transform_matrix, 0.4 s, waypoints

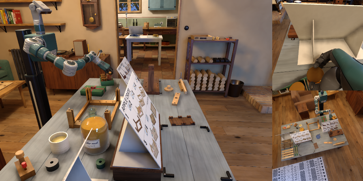R 566 149 132, 17 49 -86, 90 -42 -6, 39, tips 15 19 124, 24 69 125, 6 76 126, -10 43 56, -22 42 51. Base. Camera 980 -1475 656, -9 91 -40, 100 9 -1
matrix: 0.391 0.904 0.173 0.566 0.765 -0.424 0.486 0.149 0.512 -0.057 -0.857 0.132; gripper: 0.039; thumb: 0.015 0.019 0.124; index: 0.024 0.069 0.125; middle: 0.006 0.076 0.126; ring: -0.010 0.043 0.056; little: -0.022 0.042 0.051
base: 0.000 0.000 0.000

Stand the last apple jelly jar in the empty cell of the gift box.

matrix: 0.391 0.904 0.174 0.567 0.765 -0.424 0.484 0.149 0.511 -0.056 -0.858 0.121; gripper: 0.024; thumb: 0.016 0.038 0.120; index: 0.023 0.065 0.124; middle: 0.006 0.061 0.121; little: -0.021 0.041 0.052
